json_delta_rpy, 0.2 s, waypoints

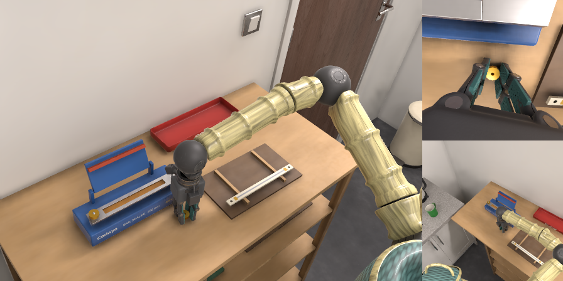R 674 -12 21, 1 0 -100, -50 -87 0, 23. Base. Camera 249 663 1054, 35 -64 -68, -83 -55 9

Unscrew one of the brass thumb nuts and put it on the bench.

{"arm": {"position": {"x": 0.2, "y": -0.1, "z": -1.2}, "grip": 0.37}, "base": {"forward": 0.2, "left": 0.0, "turn_left": 0.0}}
